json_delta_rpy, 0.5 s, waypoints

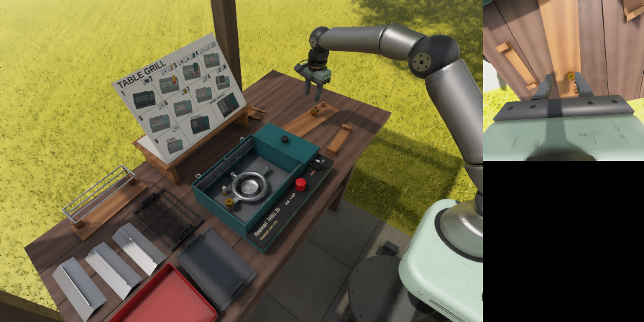R 673 -193 152, 0 0 -100, 98 -22 0, 46. Base. Camera 258 635 775, 48 -46 -75, -74 -67 -7

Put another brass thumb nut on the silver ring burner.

{"arm": {"position": {"x": 7.3, "y": -63.3, "z": -84.4}, "rotation": {"roll": -0.1, "pitch": -0.3, "yaw": 13.0}}, "base": {"forward": 0.0, "left": 0.1, "turn_left": 0.0}}
